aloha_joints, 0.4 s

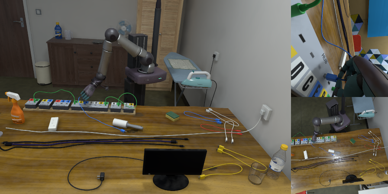R joints 95 57 -13 112 -44 -51 -36, -10 -512 841, -32 -58 -75, 88 -48 0, 0, tips 17 36 107, 19 54 109, 6 43 74, -10 40 66, -21 40 59. Torso joints 735. Base. Camera 1530 -936 1647, -76 49 -43, 51 85 7
[1.664, 0.989, -0.234, 1.959, -0.766, -0.890, -0.628, 0.00, 0.017, 0.036, 0.107, 0.019, 0.054, 0.109, 0.006, 0.043, 0.074, -0.010, 0.040, 0.066, -0.021, 0.040, 0.059, 0.735, 0.000, 0.000, 0.000]

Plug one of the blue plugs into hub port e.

[1.665, 1.007, -0.235, 1.966, -0.753, -0.908, -0.646, 0.00, 0.018, 0.048, 0.100, 0.021, 0.042, 0.101, 0.006, 0.043, 0.071, -0.010, 0.040, 0.063, -0.021, 0.040, 0.056, 0.734, 0.000, 0.000, 0.000]
